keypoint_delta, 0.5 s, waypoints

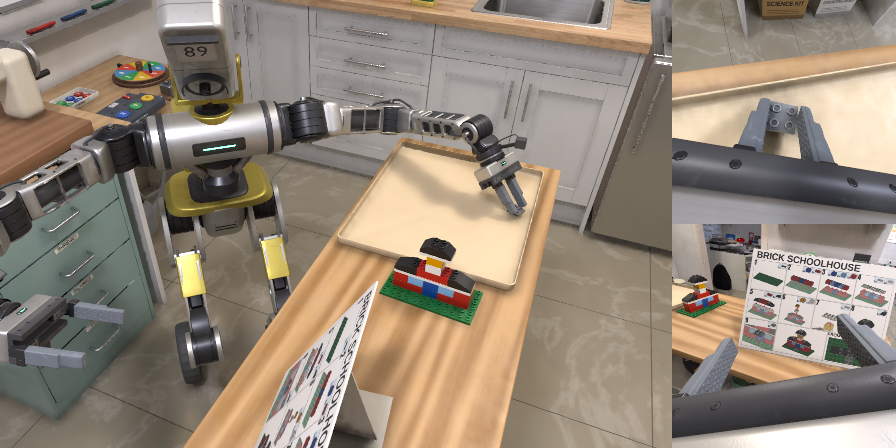R -330 605 520, 99 7 -10, -7 -33 -94, 110. L 443 789 1092, 48 71 -52, -74 0 -68, 31. Base. Camera 818, 0 61 79, 100 -1 0

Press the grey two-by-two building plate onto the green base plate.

R500500500 L441464418438501489403501428 B500500500
